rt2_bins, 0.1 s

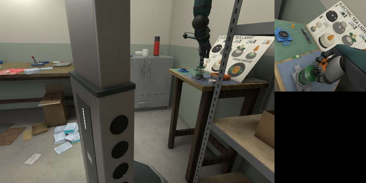R 568 2 907, 0 0 -100, 100 -2 0, 7, tips 2 30 124, 29 59 126, 7 45 67. Base. Camera -270 -431 1034, 58 73 -36, 79 -61 2

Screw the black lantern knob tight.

0 128 128 128 128 128 128 255 131 131 128 126 125 127 128 128 128 128 128 128
